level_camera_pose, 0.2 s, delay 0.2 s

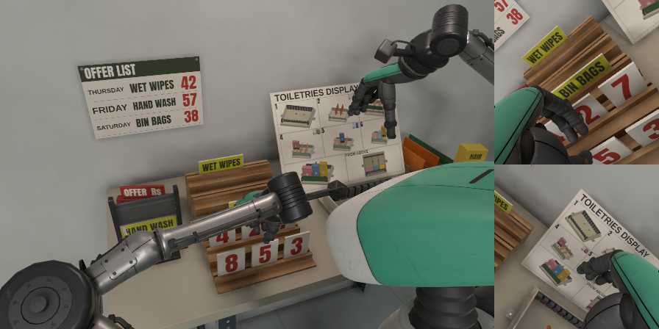R 259 302 654, 0 100 0, -38 0 92, 96, tips 15 -12 123, 21 106 124, 4 106 125, -13 107 122, -28 104 102. L 39 500 533, -3 100 9, 34 10 -94, 16, tips 15 -31 124, 24 -63 125, 6 -63 125, -10 -40 66, -21 -39 59. Base. Camera 598, 0 53 85, 100 -1 0
R565575413500600500462500592096t500500500i500500500m500500500r500500500l500500500 L510625383497600509534510406016t500500500i500500500m500500500r500500500l500500500 B500500500

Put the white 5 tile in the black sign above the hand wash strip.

L511634383497600509534510406009t500497499i500502499m500502499r500500499
